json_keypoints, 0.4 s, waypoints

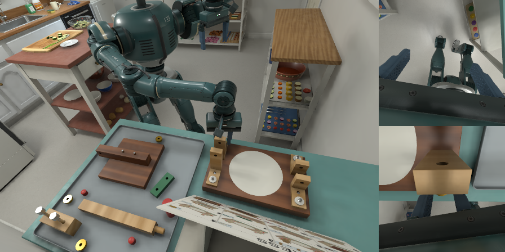R 606 -56 75, -1 0 -100, -65 -76 1, 34. L 313 163 286, 0 0 -100, 0 -100 0, 110. Base. Camera 931 -378 613, -61 36 -70, 59 80 -10
{"right": {"points": [607.3, -56.0, 194.7, 623.5, -35.6, 74.5, 588.2, -76.8, 75.0]}, "left": {"points": [312.7, 163.3, 406.5, 312.8, 98.1, 286.5, 312.6, 228.1, 286.4]}, "base": [0.0, 0.0, 0.000]}

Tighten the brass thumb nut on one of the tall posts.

{"right": {"points": [607.4, -56.2, 194.8, 619.2, -41.1, 74.6, 593.0, -71.7, 74.9]}, "left": {"points": [312.7, 163.1, 406.5, 312.7, 98.0, 286.6, 312.6, 228.0, 286.4]}}
